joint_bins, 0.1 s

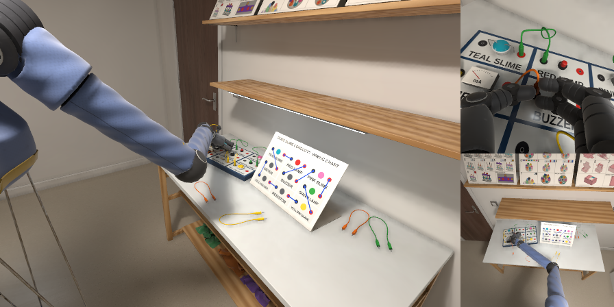R joints 20 39 -12 72 -5 -57 142, 908 -761 62, 51 -52 -68, -63 -77 12, 0, tips 0 -14 159, 15 10 160, -15 7 158. Torso joints 891. Base. Camera -503 -661 691, 90 -8 -42, -8 -100 1

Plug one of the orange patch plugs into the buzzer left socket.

134 121 145 121 105 118 129 0 128 128 128 128 128 128 128 128 128 128 128 128 128
